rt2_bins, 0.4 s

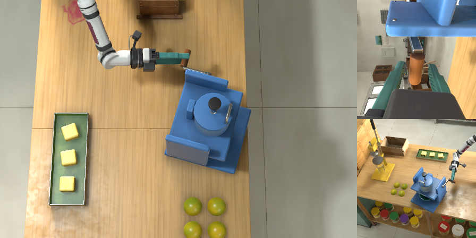R -9 599 197, -74 66 -17, 9 -16 -98, 40. Camera 487 1089 1954, -19 -20 -96, -71 71 -1

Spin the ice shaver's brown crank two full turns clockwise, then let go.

0 140 114 134 118 114 108 96
